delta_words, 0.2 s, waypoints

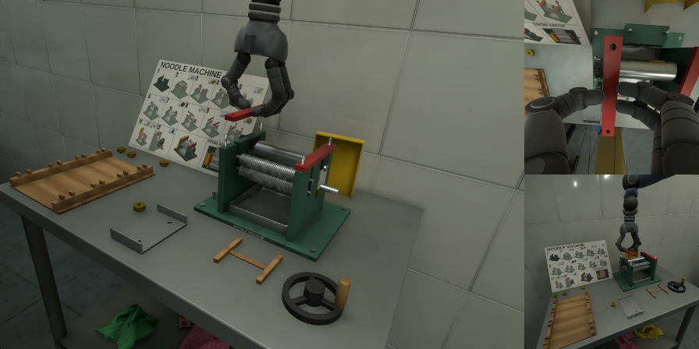R -4 168 675, -3 100 2, 86 4 -51, 15, tips 0 -21 158, 15 16 159, -15 16 159. Camera 1193, 4 42 91, 100 -8 0

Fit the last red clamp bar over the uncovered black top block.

R left 11 down 25 away 5 tipaway 0 close 14t500518490i500485493m500485493
